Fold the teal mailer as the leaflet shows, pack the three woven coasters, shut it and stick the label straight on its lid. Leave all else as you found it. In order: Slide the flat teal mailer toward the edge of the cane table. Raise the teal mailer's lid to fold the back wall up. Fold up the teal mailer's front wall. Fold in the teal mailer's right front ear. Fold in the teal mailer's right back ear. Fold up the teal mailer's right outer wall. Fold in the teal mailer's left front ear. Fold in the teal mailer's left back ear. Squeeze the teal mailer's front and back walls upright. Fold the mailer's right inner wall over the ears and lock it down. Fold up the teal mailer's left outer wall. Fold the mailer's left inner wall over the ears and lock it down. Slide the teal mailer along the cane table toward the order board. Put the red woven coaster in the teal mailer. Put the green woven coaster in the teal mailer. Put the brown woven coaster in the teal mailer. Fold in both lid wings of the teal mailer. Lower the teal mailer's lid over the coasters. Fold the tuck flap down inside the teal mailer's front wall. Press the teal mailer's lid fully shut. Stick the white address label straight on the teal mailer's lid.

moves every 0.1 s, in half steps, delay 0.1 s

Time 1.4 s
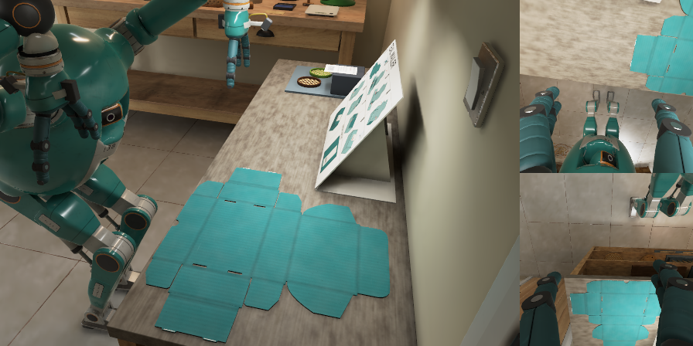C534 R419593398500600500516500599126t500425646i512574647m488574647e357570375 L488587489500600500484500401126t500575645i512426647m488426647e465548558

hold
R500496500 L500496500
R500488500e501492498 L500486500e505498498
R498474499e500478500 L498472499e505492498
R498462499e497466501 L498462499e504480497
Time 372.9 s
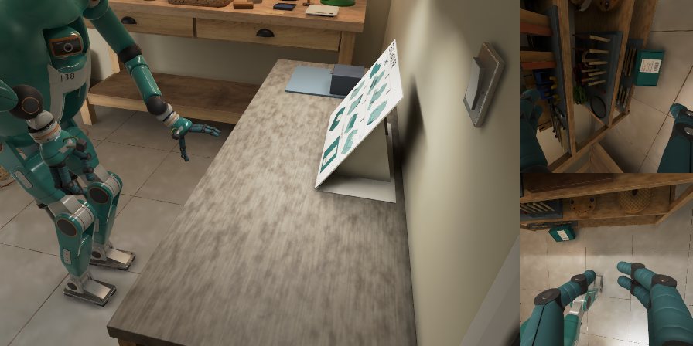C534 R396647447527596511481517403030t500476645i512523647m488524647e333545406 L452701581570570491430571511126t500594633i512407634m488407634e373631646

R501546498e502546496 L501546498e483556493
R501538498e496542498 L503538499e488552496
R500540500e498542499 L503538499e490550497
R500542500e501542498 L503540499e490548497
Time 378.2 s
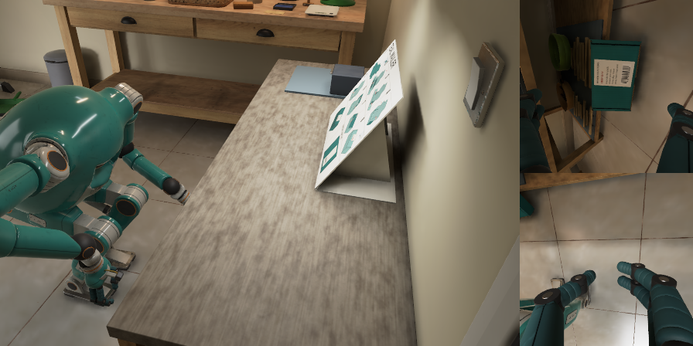C534 R393749448510598516478518404030t500476645i512523647m488524647e351638401 L458793581572569491432573510126t500591636i512410637m488409636e356731627

L545566501t500499500m500502501
L547564500
L552562496
L553558494
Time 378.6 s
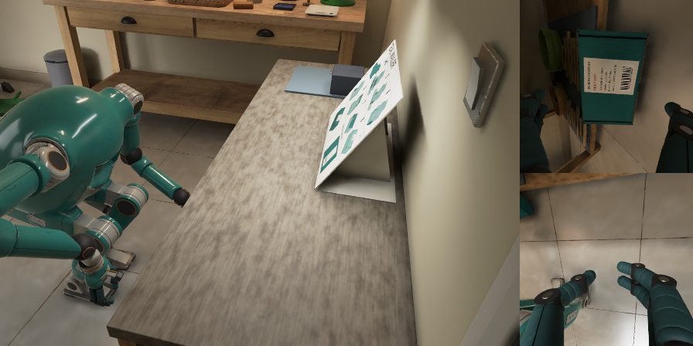C534 R393749448510598516478518404030t500476645i512523647m488524647e351638401 L469809581572568490432573510126t500589636i512412638m488412638e370736619

L556556493
L555554495
L544542494
L528532495
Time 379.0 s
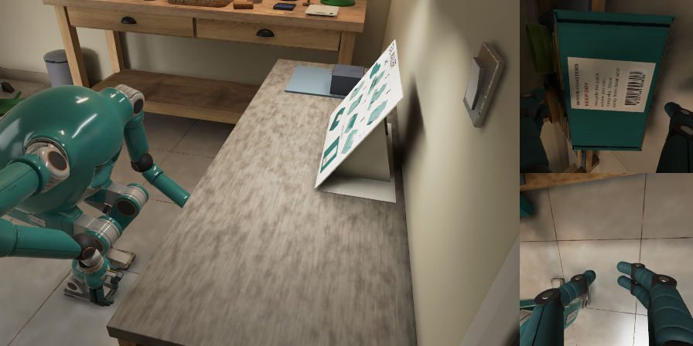C534 R393749448510598516478518404030t500476645i512523647m488524647e351638401 L481820579572568490432573509126t500589636i512412638m488412638e382739610

L523526499
L522524498
L513514498
hold
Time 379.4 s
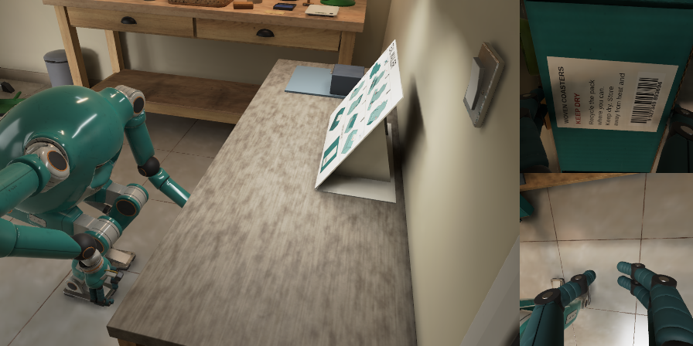C534 R393749448510598516478518404030t500476645i512523647m488524647e351638401 L486826578572568490432573509126t500589636i512412638m488412638e388739605

hold
Lt500499502i500504503m500504503
Lt500491507i500512508m500512508
Lt500502499m500512508
L502500501t500500499i500504502m500503502
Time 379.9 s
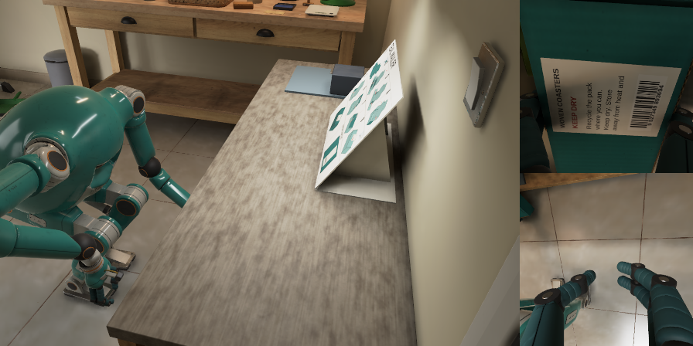C534 R393749448510598516478518404030t500476645i512523647m488524647e351638401 L486826578572569490432573510126t500587639i512417642m488417642e388739606

Lt500491504m500502500
Lt500489506i500500499
hold
Lt500495503i500503501m500503501
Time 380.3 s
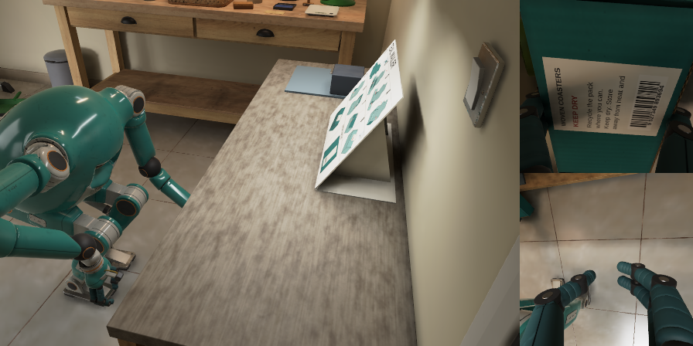C534 R393749448510598516478518404030t500476645i512523647m488524647e351638401 L486826578572569490432573510126t500583640i512418642m488418642e388739606

Lt500497502i500504502m500504502
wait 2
L496496500
L488490501
L486486501
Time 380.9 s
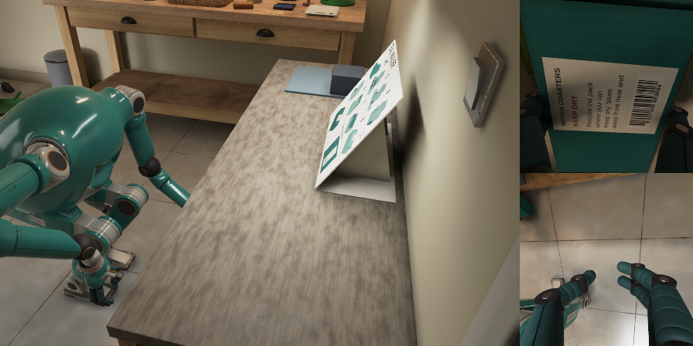C534 R393750448510598516478518404030t500476645i512523647m488524647e351638401 L485825578572569490432573510126t500583640i512419642m488419642e388739606

L486488501t500496502m500502501
L490492502t500496502i500502501m500503501
Lt500496502i500503502m500503502
L500500500t500497502i500504503m500504503
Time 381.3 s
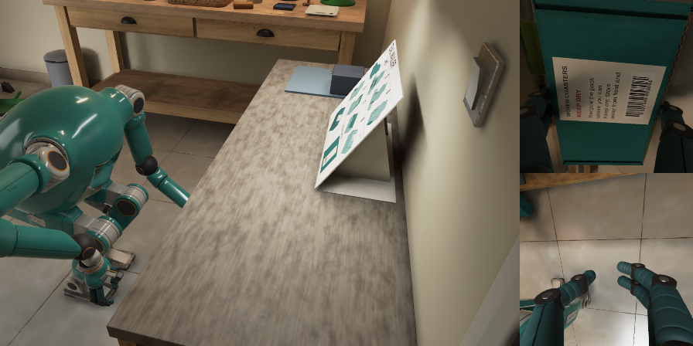C534 R393749448510598516478518404030t500476645i512523647m488524647e351638401 L483823579572569490432573509126t500578643i512422643m488422644e384739609

Lt500494502i500509503m500508503
Lt500503499i500510502m500498499
L500500500t500494503i500504502m500504502
Lt500480507i500509504m500512505
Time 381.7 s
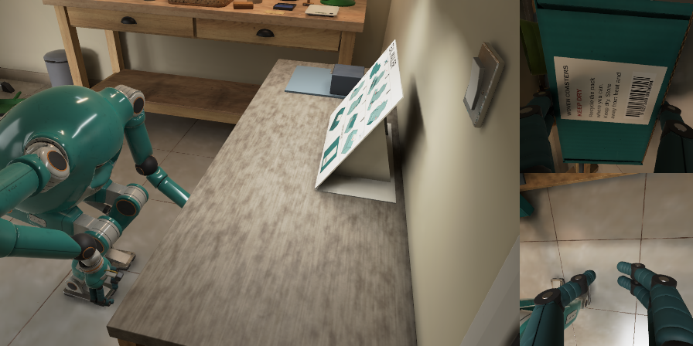C534 R393749448510598516478518404030t500476645i512523647m488524647e351638401 L483823579572568490432573509126t500579643i512428646m488424645e384739609

Lt500467508i500518506m500523507
Lt500469507i500522506m500523506
Lt500465507i500526506m500527506
Li500526506
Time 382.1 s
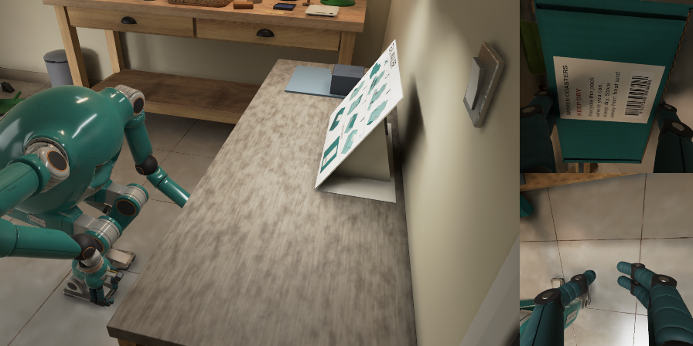C534 R393749448510598516478518404030t500476645i512523647m488524647e351638401 L483823579572569490432573510126t500575645i512428646m488428647e384739609

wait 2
L497498501
L496494500
L496490500
L493484501
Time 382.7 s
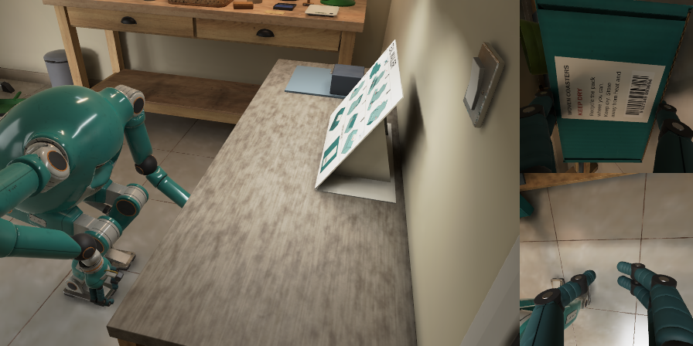C534 R393750448510598516478518404030t500476645i512523647m488524647e351638401 L482822579572569490432573510126t500576645i512428647m488428647e383739610

L484476505
L476464503
L471460503
L471458503
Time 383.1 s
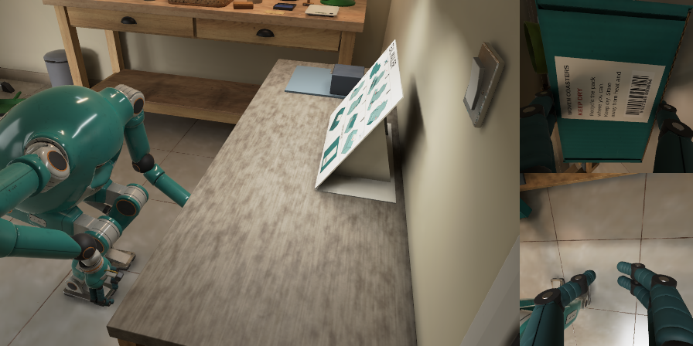C534 R393749448510598516478518404030t500476645i512523647m488524647e351638401 L479817580572569490432573509126t500576645i512428647m488428647e379738614

L473458504
L473458504
L474460502
L474460502
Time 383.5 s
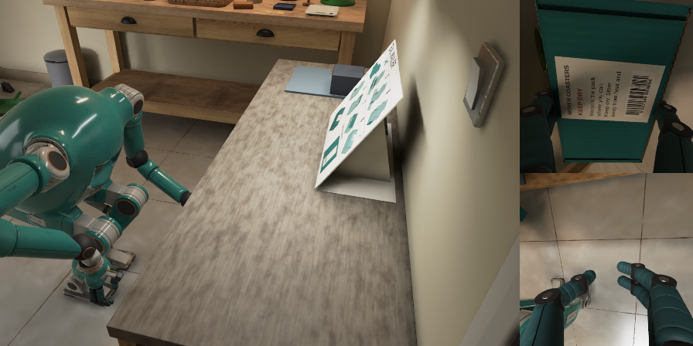C534 R393749448510598516478518404030t500476645i512523647m488524647e351638401 L472807580572569490432573509126t500576645i512428647m488428647e369736621

L476462503
L479466505
L487476502
L493488501
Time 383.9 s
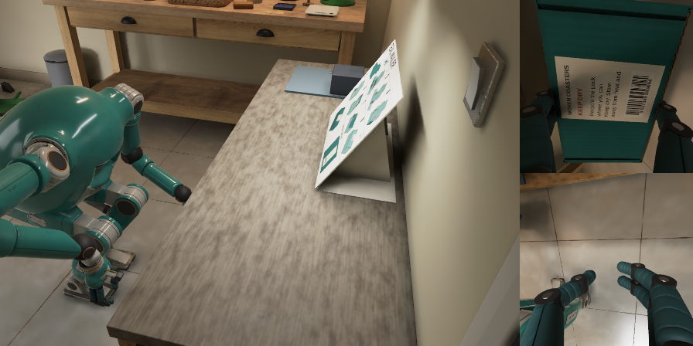C534 R393749448510598516478518404030t500476645i512523647m488524647e351638401 L467800581572569490432573510126t500576645i512428647m488428647e364734624

hold
hold
hold
L492476502498500490500e479494505
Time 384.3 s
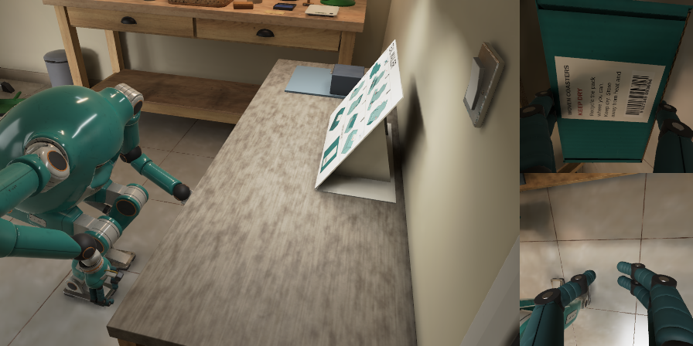C534 R393749448510598516478518404030t500476645i512523647m488524647e351638401 L467799581572569490432573510126t500576645i512428647m488428647e364734624

L482454504498500483500
L478446504497500480500
L480448503497500480500
L480448503498500478500
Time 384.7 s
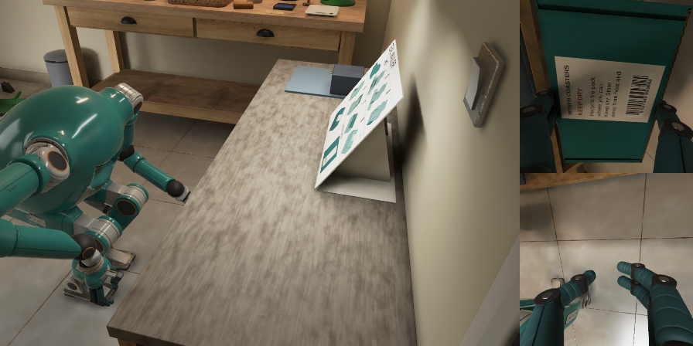C534 R393749448510598516478518404030t500476645i512523647m488524647e351638401 L463790582579560489441580508126t500576645i512428647m488428647e356732624

L480446503498500478500
L480446503497500480500i500523506
L480448503497500480500
L480452503497500480500
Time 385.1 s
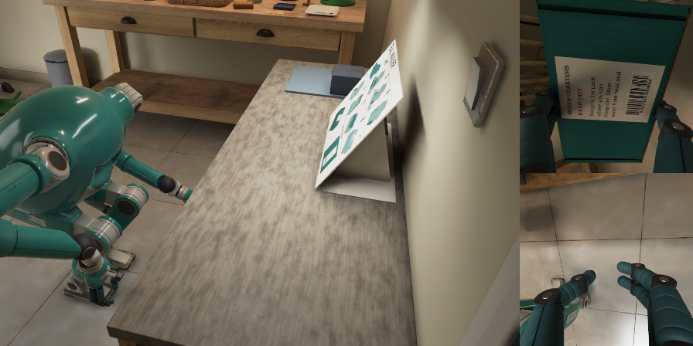C534 R393749448510598516478518404030t500476645i512523647m488524647e351638401 L459778582587547488453588507126t500576645i512428647m488428647e344728620

L482456504499500481500
L489470503498500487500
L496486500499500493500
L498494499
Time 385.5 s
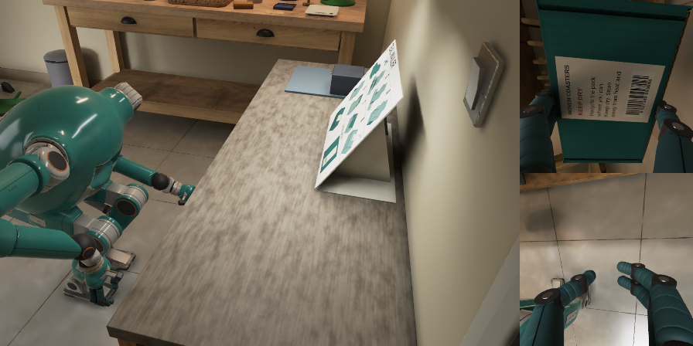C534 R393749448510598516478518404030t500476645i512523647m488524647e351638401 L456770583592537487463593505126t500576645i512428647m488428647e334725614

hold
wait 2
R500498500
R500494500e500494500 L500494500e502494501
R500486500e500486500 L500486500e499488497
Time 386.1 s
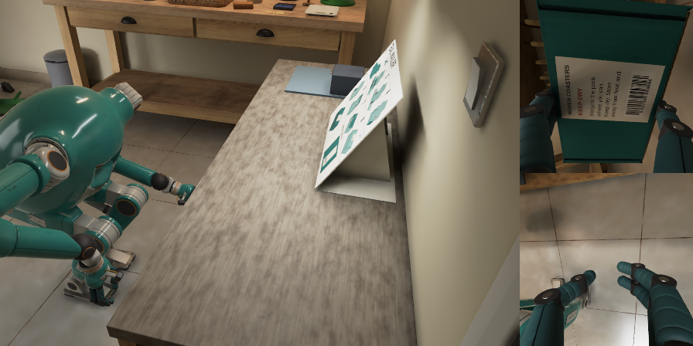C534 R393749448510598516478518404030t500476645i512523647m488524647e351638401 L456769583592536487464593505126t500576645i512428647m488428647e333725612

R500480500e497480501 L502478501e498482495
R500474500e497476501 L502474501e497478494
R500468500e495470502 L500466500e498472495
R500462500e493464501 L501460498498500499500e497466496
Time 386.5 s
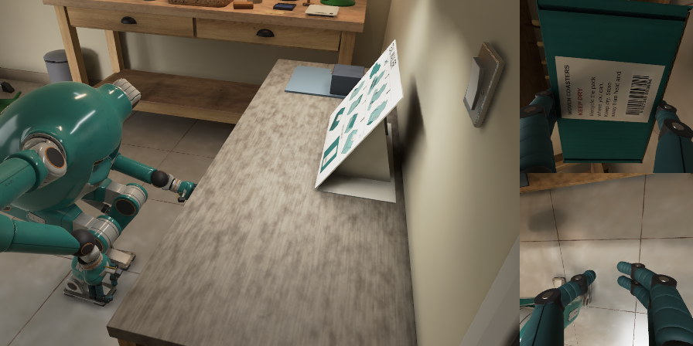C534 R393745448510598516478518404030t500476645i512523647m488524647e350634401 L456765583592536487464593505126t500576645i512428647m488428647e333721612

R501454498e490460502 L500454500e496462498
R500448500e487454502 L500450500e497460501
R502450501501500498500e487456502 L500450500e497460501
R500454500e490460502 L501452498e498460499
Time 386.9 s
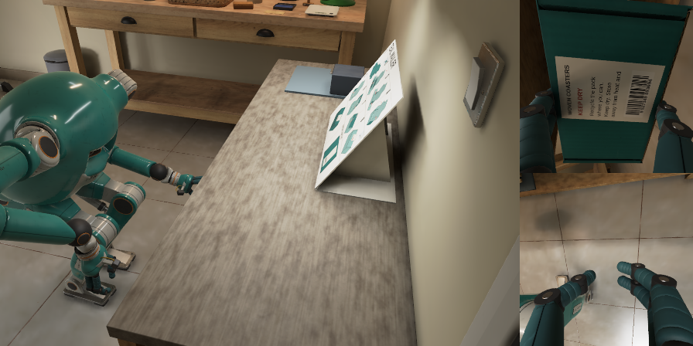C534 R393734448510598516478518404030t500476645i512523647m488524647e347623402 L456754583593536487465593505126t500576645i512428647m488428647e332711612

R500458500e491466500 L500458500e499460497
R500458500e491466500 L500458500e499460497
R502458501e493466501 L500458500e499460497
R500458500e493466501 L500458500e499460497
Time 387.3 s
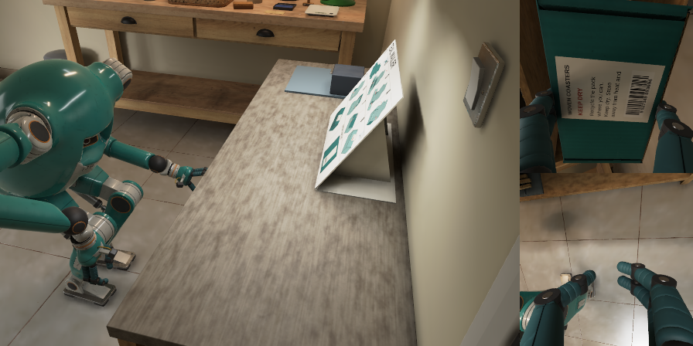C534 R393724448511598516478518404030t500476645i512523647m488524647e346615402 L456744583593536487465593505126t500576645i512428647m488428647e332702611

R498458499e491464500 L500458500e498460499
R498460499e491468500 L500460500e499460497
R500460500e493466501 L500458500e499460497
R500458500e493464501 L500456500e498460499
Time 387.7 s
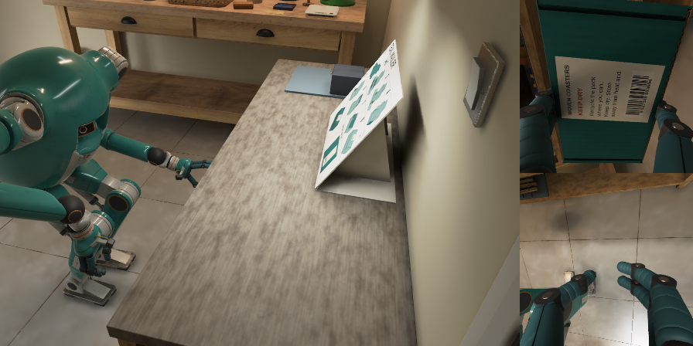C534 R393716448510598516478518404030t500476645i512523647m488524647e344609402 L456736583593536487465593505126t500576645i512428647m488428647e332696611

R502456501e493466501 L500458500e498462499
R500460500e493468501 L500460500t500463507i500522505e498462499
R500458500e493466501 L500458500e498462499
R503458499e493464501 L500458500e498462499
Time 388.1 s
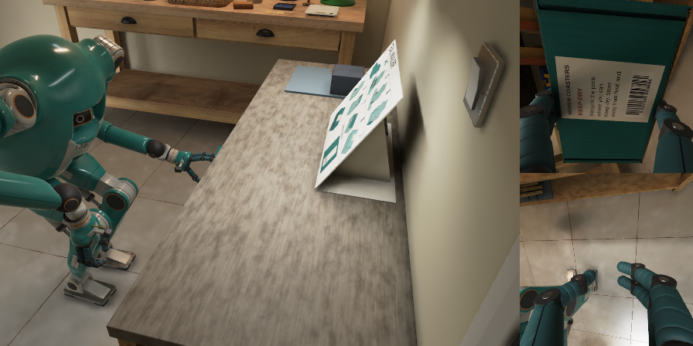C534 R393707448510598516478518404030t500476645i512523647m488524647e342602402 L456727583593536487465593505126t500576645i512428647m488428647e332688611

R500456500e493464501 L500456500e497462501
R500458500e493464501 L500456500e500462500
R498460499e493466501 L500458500e500462500
R500458500e493464501 L500458500e498462499
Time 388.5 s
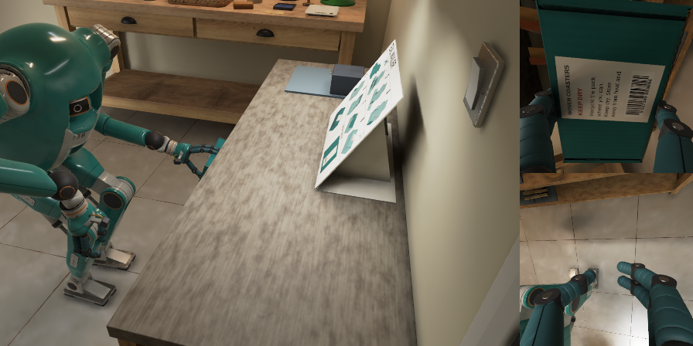C534 R393698448510598516478518404030t500476645i512523647m488524647e341594402 L456718583593536487465593505126t500576645i512428647m488428647e332679611

R500458500e493464501 L500458500e498462499
R502454501e493462501 L500454500e498462499
R500456500e493464501 L501456498e498462499
R500456500e493464501 L501454498e500462500
